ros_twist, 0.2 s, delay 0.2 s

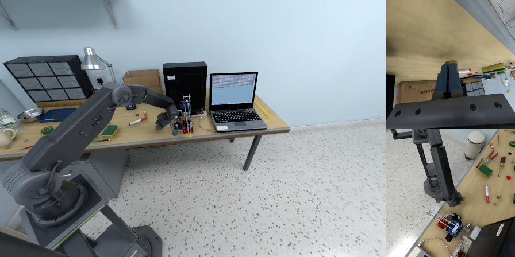R 535 148 55, -7 61 -79, -100 -8 3, 1. Camera 88 -449 636, 61 46 -64, 60 -80 0

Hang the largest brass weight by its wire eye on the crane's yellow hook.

twist: {linear: {x: -0.011, y: -0.042, z: 0.035}, angular: {x: -0.16, y: 0.10, z: -0.64}}
gripper: {position: 0.000}
